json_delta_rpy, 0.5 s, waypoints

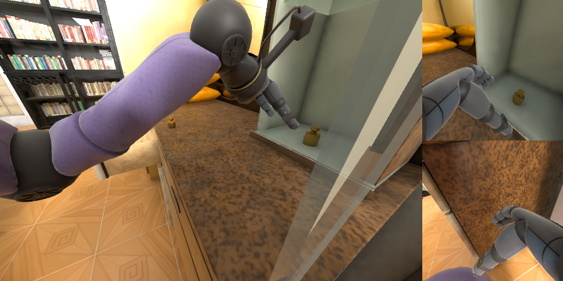R 292 -140 460, -8 74 -66, 100 6 -5, 83, tips 17 -11 104, 26 92 107, 7 92 107. L 612 -23 748, 18 -66 -73, -97 -26 0, 83, tips 16 11 104, 26 -92 107, 7 -92 107. Head 18 26. Camera 288 28 832, 85 28 -44, 31 -95 0

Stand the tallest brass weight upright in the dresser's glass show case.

{"right": {"position": {"x": 0.2, "y": 0.1, "z": 0.1}}, "left": {"position": {"x": -42.4, "y": 68.4, "z": 28.8}, "rotation": {"roll": 0.1, "pitch": 0.2, "yaw": -0.1}, "thumb": {"thumb_x": 0.0, "thumb_y": 0.3, "thumb_z": 0.0}, "index": {"index_x": 0.0, "index_y": -0.6, "index_z": -0.2}, "middle": {"middle_x": 0.0, "middle_y": 0.2, "middle_z": -0.1}}, "head": {"pan": 0.0, "tilt": 0.1}}
